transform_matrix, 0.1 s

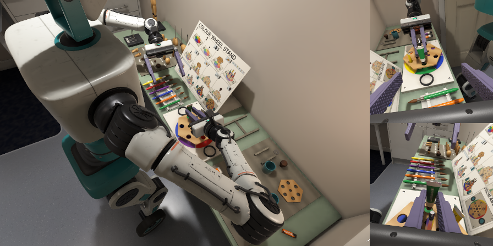R 369 -80 99, 19 89 -41, 98 -21 0, 22. L 384 97 165, -25 -85 -47, -96 29 0, 128. Base. Camera -13 -482 787, 38 44 -82, 77 -63 2
right matrix: 0.084 0.979 0.188 0.369 0.406 -0.206 0.890 -0.080 0.910 0.001 -0.415 0.099; gripper: 0.022
left matrix: -0.137 -0.958 -0.250 0.384 -0.449 0.285 -0.847 0.097 0.883 -0.004 -0.469 0.165; gripper: 0.128
base: 0.000 0.000 0.000

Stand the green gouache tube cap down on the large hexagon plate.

right matrix: 0.086 0.978 0.189 0.368 0.406 -0.207 0.890 -0.081 0.910 0.000 -0.415 0.085; gripper: 0.012
